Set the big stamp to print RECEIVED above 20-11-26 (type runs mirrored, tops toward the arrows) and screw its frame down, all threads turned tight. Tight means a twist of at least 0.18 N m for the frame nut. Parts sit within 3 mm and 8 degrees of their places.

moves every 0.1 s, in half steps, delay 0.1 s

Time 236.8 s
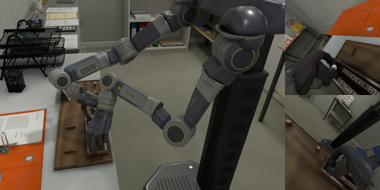C532 R452664468500600500593500537021t515529624i524565625m506565626r490540566l479539560e485603503 L463664424499600500528500596021t515471625i524435625m507435626r490460566l479461559e536632411

Rt501516495i499493498m500493497r500500498l500501499 Lt501485495i499507498m499509496r500500499l500500499
Rt503530488i498486495m500486493r500500497l500500497 L502500502t503472489i498513496m499515493r500500497l501500497
R502498500500526500500t504537483i497483493m499482491l501500497 L502500502500526500500t504465485i498517494m499518492
R502498502500572500500t504534484r500500497l501500497 L502500500500572500500t504465484i498517494m499518491r500500497
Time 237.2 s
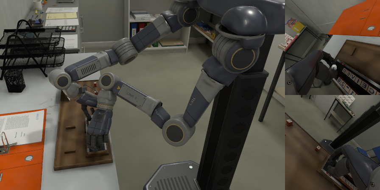C532 R453664468500600500593500537017t516531624i524563625m506563625r490540565l479539559e485603503 L463664425500600500528500596018t515468624i524436625m506436625r490460565l479461558e535632411

R504498501500602500500i497483494r500500497l501501497 L502498500502602500500t504467485r500500497l501499497
R504498501500608500500t504532486m501484493 L502498502500606500500t504469486i497515495m500516493
R502498500498604500500t504529488i497484495m501486494r500500497l500500498 L502498502500604502500t503473489i497513496m501514494r500500497
R502498500498600500500t503526489i497486495m501488495l500500498 L502498502500600502500t502475490i497512496m501513494r500499497l500500498
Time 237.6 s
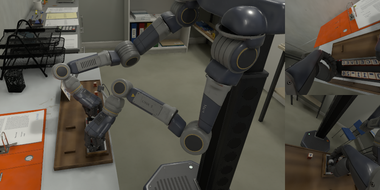C532 R453664468500600500596500471015t515532624i524563625m505562625r490540561l479540555e489611512 L463664424501600500581499559015t515467624i525437625m505437625r490460561l479460555e552637407

R502498500500598500500t502523491i497488496m500489495r500501497l500500498e564562545 L502498502500596502500t502478492i497512496m500512495l500500498
R502498500500598500500t501520493i498490496m500491496l500501498 L502498502500598502500t502481493i497510496m500511495r500499498l500500498e508498478
R502498500500600500500t501518494i498491497m500492497r500501498 L500498502500600500500t502482494i498510497m500510496r500499498l500499498
R504498497500604500500t501517494i498492497m500493497l500501499 L502498502500604500500t502482494i498508497
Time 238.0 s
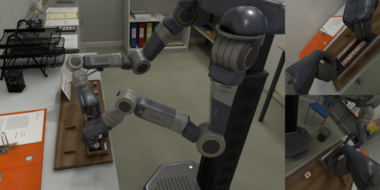C532 R453664468500600500550500413016t515531624i524563625m506562625r490541558l479540553e503625522 L463664424500600500599500489016t514468624i524437625m506436625r490459558l479460553e561639406

R504498497500610502500t503517495i498493498r499501499l500501499 L502498502500610500500i498509497r500499499
R504500497500614500500t505517495r499501499 L502500502502614500500t502480493m500510496r499499499l500499499
R504498497500616500500t506521493i498492497m500491496 L502498502502614500500t503478492i498510497m500511495r499498499
R504498497502612500500t506522492i498491497m500490496r500501499 L502498502502612500500t503477492i498511497
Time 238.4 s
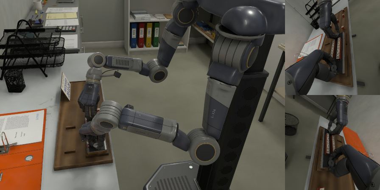C532 R453664468501600500470500405016t513531624i524562625m506562625r490542557l478541551e524636523 L463664424500600499559499419017t514468624i524437625m506437625r490458556l478459551e549633392

R504498497500608502500e561510478 L503498504502608500500t503476491i498511496m500512495e403432462
R504498497500604502500t505524491i498489496r500501499e541506470 L503498504502604500500i498512496
R504498497502600502500e514500469 L502498502502600500500i498511496
R503498495502600500500m500489495 L503498504502600500500t503476491
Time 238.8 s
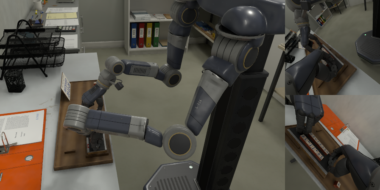C532 R453664468501600499409500459016t515531624i524562625m506562625r490543556l478541551e539639519 L463664424500600499481499402016t514468624i524437625m506437625r490457556l478458550e528618384

R503498495502604500500 L505498503500604500500
R501498496502610500500 L505498503500606500500
R501498496502612500500 L505498503500610500500
R501496496504606501500t505523492i497490497m500490496 L504498501500606500500t502477492i498510497m500510496e454456554
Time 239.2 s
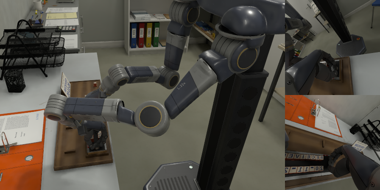C532 R453664468501600498407501536016t514531624i525562625m506562625r490543556l478542551e533638511 L462664424500600500417500444016t515469624i524437625m506438625r490457556l478458550e510605392

R502496498504566501500 L504498501500566500500
R502496498502524500500 L504498499498524500500t498478492m500508496
Rt507521493i498491497m499491496 Lt497478492
Rt507520493 Lt496479492i499510497
